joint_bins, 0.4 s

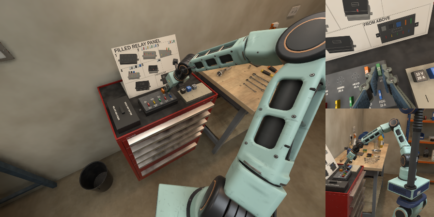R joints 31 45 56 106 119 -24 24, 624 167 73, 44 30 -85, 56 -83 0, 13. Torso joints 435. Camera -2 143 608, 65 6 -76, 9 -100 0

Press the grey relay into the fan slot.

128 128 128 127 129 127 127 33 129
